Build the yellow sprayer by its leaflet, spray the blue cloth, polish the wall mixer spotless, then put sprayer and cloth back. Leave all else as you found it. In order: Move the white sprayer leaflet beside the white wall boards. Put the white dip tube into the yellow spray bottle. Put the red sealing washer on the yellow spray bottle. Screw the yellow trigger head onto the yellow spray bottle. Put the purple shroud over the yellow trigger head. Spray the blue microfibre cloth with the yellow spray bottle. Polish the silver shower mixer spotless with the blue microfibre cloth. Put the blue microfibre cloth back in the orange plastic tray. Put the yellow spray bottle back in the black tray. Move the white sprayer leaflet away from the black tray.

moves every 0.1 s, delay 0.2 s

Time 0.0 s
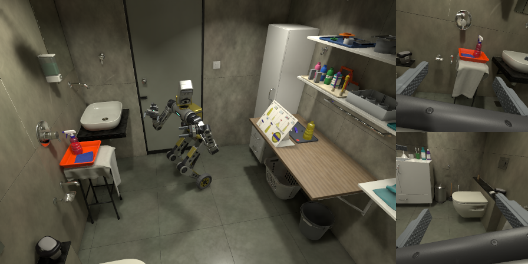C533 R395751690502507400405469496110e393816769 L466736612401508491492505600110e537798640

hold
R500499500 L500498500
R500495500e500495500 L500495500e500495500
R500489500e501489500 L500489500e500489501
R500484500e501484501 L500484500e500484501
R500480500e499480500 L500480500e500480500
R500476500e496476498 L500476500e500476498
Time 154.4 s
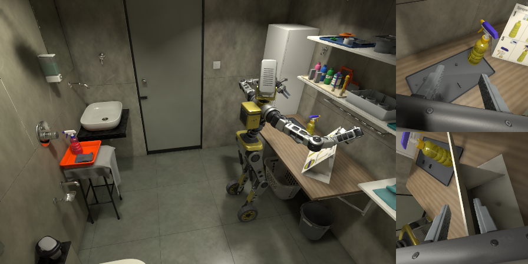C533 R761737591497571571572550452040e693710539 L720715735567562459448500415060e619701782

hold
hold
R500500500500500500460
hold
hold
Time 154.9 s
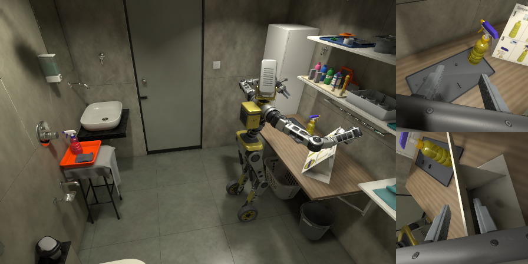C533 R761738592498571571572550452035e693710539 L720715735567562459448500415060e619701782

hold
R500497500
R500495500
R497491501500499500500
R491489504501497500500
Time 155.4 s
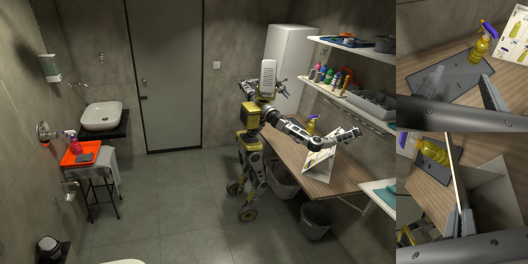C533 R761737592498571570572550452003e693710539 L720715735567562459448500415060e619701782

R482488509501495500500
R471491515501492501500
R461495519500489501500
R455498522500486501500
R453499523500486501500
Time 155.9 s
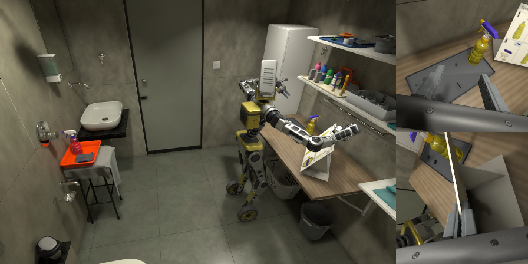C533 R752733597491571570577550459003e689709536 L720715735567562459448500415060e619701782

R452499523500486501500
R451499523500485501500
R451499524501485501500
R454499525501486501500
R458499527500487500500
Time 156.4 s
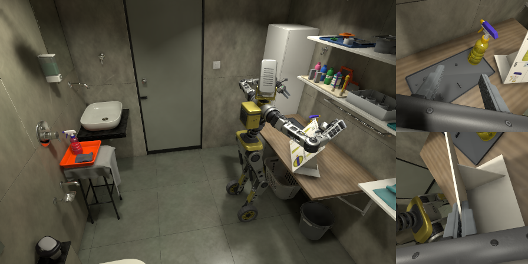C533 R726733609473571565584550480003e683708533 L720715735567562459448500415060e619701782

R466499532500489500500
R476499539500491501500e524504513
R485499545500493501500e534508522
R491499549500495500500e538511528
R494500551501496501500e539511534
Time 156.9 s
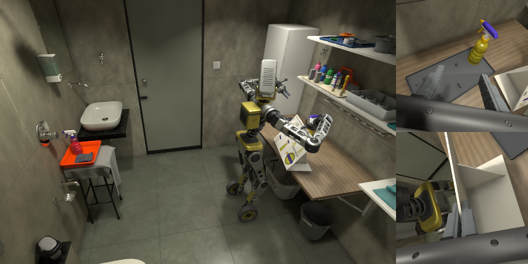C533 R708733627461571558587550498003e692710538 L720715735567562459448500415060e619701782

R495499552501496501500
R495499552500497501500
R495499552500497500500
R495499551500497500500
R496499551501496500500
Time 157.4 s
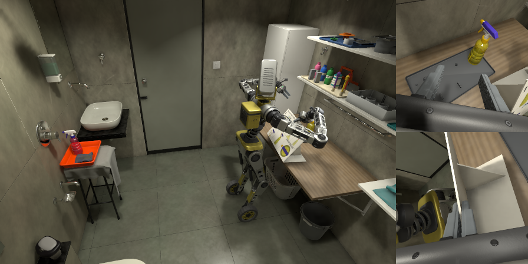C533 R705733654456571555586550504003e712714560 L720715735567562459448500415060e619701782

R496499551501496501500
R495500552500497501500
R495499552500497500500
R496499551500497500500
R496500550500497500500
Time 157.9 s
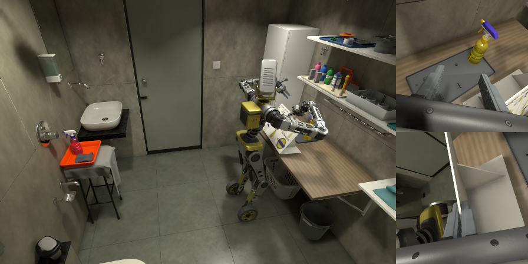C533 R702733682452571552586550511003e723714587 L720715735567562459448500415060e619701782

R496501547500497500500
R497502539501497500500
R498505528
R500508516500500501500
R501509507
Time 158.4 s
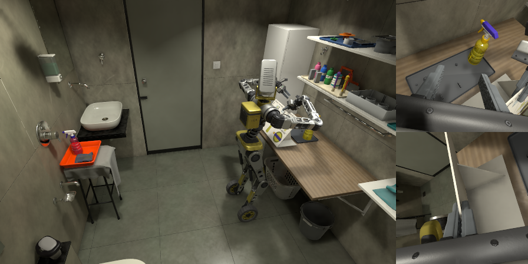C533 R699733706449571549585550517003e723713610 L720715735567562459448500415060e619701782

R501508502
R500506500
R500503499
hold
hold
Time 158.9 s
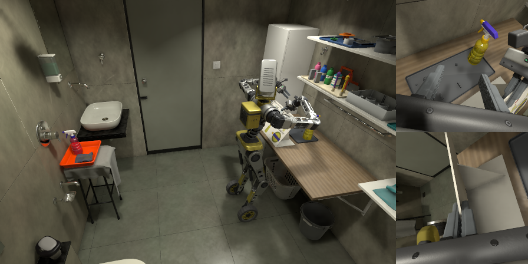C533 R699738709449571549585550516003e722715612 L720715735567562459448500415060e619701782

R500500500500500500540
R500500500500500500540
R500500500500500500540
hold
hold
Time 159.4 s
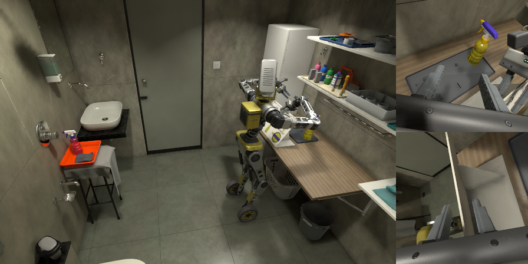C533 R699738709449571549585550516045e722715612 L720715735567562459448500415060e619701782

hold
R501500499
R503496497
R506490494
R511481489
